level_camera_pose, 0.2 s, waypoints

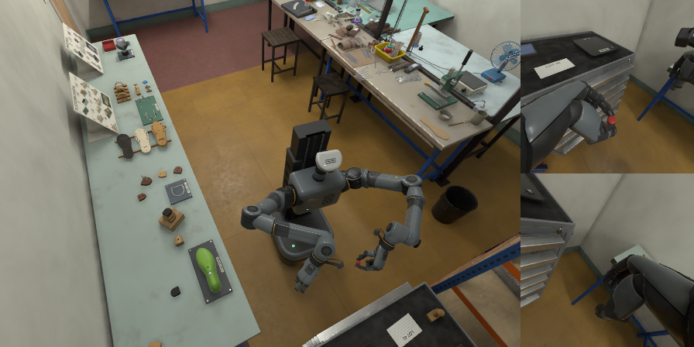R 199 1285 329, -7 100 -6, -67 -9 -73, 42, tips 16 18 124, 26 76 125, 6 76 125, -13 40 67. L 457 1272 416, -61 78 11, -4 -18 98, 5, tips 16 -30 123, 25 -59 125, 6 -44 67, -13 -41 60. Base. Camera 2168, 0 81 59, 100 0 0
R550821332493600494433491427042t500500500i500500500m500500500r500500500 L614818354439578511496482598005t500500500i500500500m500500500r500500500 B500500500

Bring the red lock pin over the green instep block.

R550816332493600494433491427042 L614813354439578511496482598000t501495499i500504499
